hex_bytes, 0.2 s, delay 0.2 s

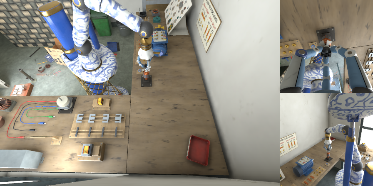R 6 643 586, -1 100 0, -65 -1 -76, 24, tips 0 -20 147, 16 11 146, -17 9 147. Base. Camera 812, -5 86 51, 100 5 0

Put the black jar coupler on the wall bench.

8008008007EE7FF26AF08800800800800800800800800800800800800
